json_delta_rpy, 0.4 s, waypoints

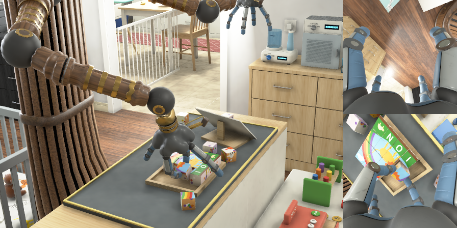R 659 -410 77, 5 38 -92, -10 -92 -38, 36, tips 0 -27 178, 132 0 168, 0 28 179, -132 0 169. L 574 754 290, 0 0 -100, 0 -100 0, 195, tips 0 110 179, 110 0 179, 0 -110 179, -110 0 179. Base. Camera 1180 -1656 801, -38 85 -37, 92 39 -4

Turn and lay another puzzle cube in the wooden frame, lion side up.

{"right": {"position": {"x": 4.8, "y": 0.6, "z": -10.8}, "rotation": {"roll": 0.0, "pitch": 0.1, "yaw": 0.0}, "grip": 0.11, "thumb": {"thumb_x": 0.0, "thumb_y": 0.9, "thumb_z": -0.4}, "index": {"index_x": -0.2, "index_y": 0.0, "index_z": 0.2}, "middle": {"middle_x": 0.0, "middle_y": -2.0, "middle_z": -1.0}, "ring": {"ring_x": 0.1, "ring_y": 0.0, "ring_z": -0.9}}, "left": {"position": {"x": 0.2, "y": 0.2, "z": -0.3}, "rotation": {"roll": -0.1, "pitch": 0.1, "yaw": 0.0}}, "base": {"forward": 0.0, "left": 0.1, "turn_left": 0.0}}
